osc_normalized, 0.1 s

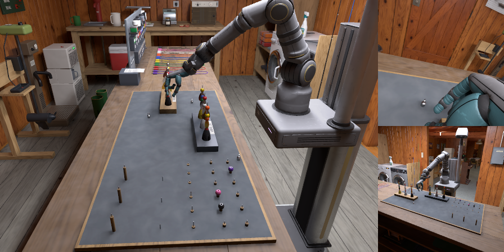R 551 -67 130, 24 33 -92, 85 -52 4, 8, tips 13 24 104, 13 54 106, 5 36 62. Base. Camera 535 999 535, -5 -88 -46, -100 5 0

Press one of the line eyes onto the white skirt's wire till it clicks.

[0.033, -0.010, -0.025, 0.006, 0.002, -0.116, 0.80, 0.000, 0.000, 0.000, 0.000, 0.000, 0.000, 0.000, 0.000, 0.000, 0.000, 0.000, 0.000]
